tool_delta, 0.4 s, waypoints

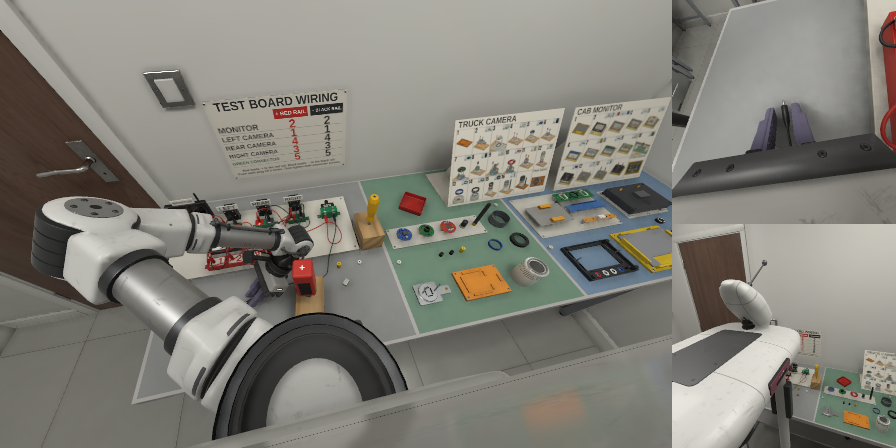R -236 637 231, -62 67 -41, -48 9 87, 22. Base. Head -11 52. Camera 654, 0 79 61, 100 0 0

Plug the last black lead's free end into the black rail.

R499500501500499500478 B500500500 E500500
